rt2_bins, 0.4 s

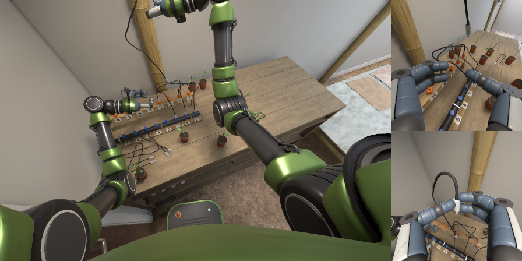R 732 46 1479, 72 60 -34, 66 -75 6, 5, tips 0 -11 128, 12 11 130, -12 11 131. L 661 152 1147, 68 -67 -31, -70 -71 0, 27, tips 0 23 129, 12 -22 130, -12 -21 131. Base. Camera 103 -8 1707, 50 -7 -86, -13 -99 0

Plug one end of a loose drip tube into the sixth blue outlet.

0 128 128 128 128 128 128 255 128 128 128 128 128 128 128 128 128 128 128 128 128 128 128 199 128 128 128 128 128 128 128 128 128 128 128 128
